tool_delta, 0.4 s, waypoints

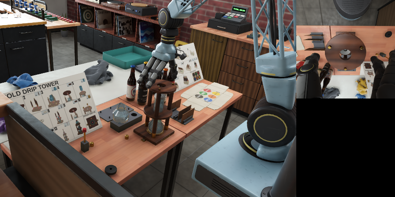R 113 463 1096, 0 100 0, -69 0 -72, 152, tips 0 -92 176, 30 124 157, 0 90 178, -30 121 161. Base. Camera 772, 5 46 89, 99 -10 0

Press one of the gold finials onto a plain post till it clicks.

R477549460500500500478t500515500i500501499m500484500r500504496 B499500500
